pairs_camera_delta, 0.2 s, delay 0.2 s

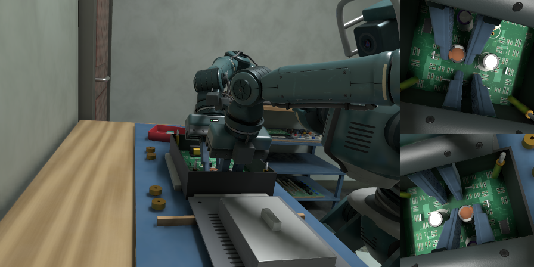R 27 81 635, 2 96 -28, -97 -4 -24, 20. L 55 96 605, -16 84 51, 97 4 23, 14. Base. Camera 272, 10 -96 -24

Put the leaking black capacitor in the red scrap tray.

R: position x=+0 y=-9 z=-3 rotation rx=+0.2 ry=+0.0 rz=-0.4 grip=-20 | L: position x=-1 y=+12 z=+3 rotation rx=-0.1 ry=+0.1 rz=-0.5 grip=+1 | base forward=+0 left=+0 turn_left=+0.0
